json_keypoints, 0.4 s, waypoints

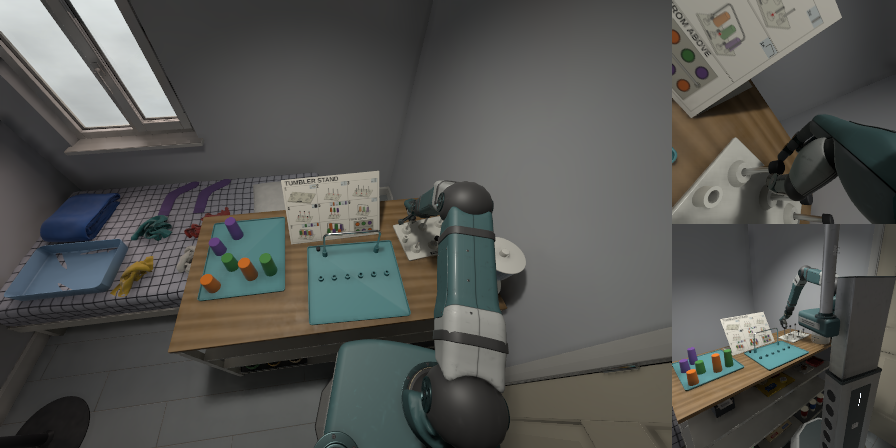R 746 -5 117, 9 -25 -96, 95 32 0, 13, tips 15 26 124, 16 65 125, 7 44 64. Base. Camera 13 188 959, 60 12 -79, 20 -98 0
{"arm": {"points": [734.9, 24.9, 232.5, 730.1, -10.6, 116.7, 761.5, 0.2, 116.9], "thumb": [15.3, 26.4, 123.9], "index": [15.5, 65.2, 125.3], "middle": [6.6, 44.0, 63.8]}, "base": [0.0, 0.0, 0.000]}

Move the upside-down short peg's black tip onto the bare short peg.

{"arm": {"points": [735.1, 25.0, 242.3, 729.0, -11.0, 126.7, 762.8, 0.7, 126.8], "thumb": [15.3, 25.4, 123.9], "index": [15.5, 68.6, 125.4], "middle": [6.6, 43.8, 72.8]}}
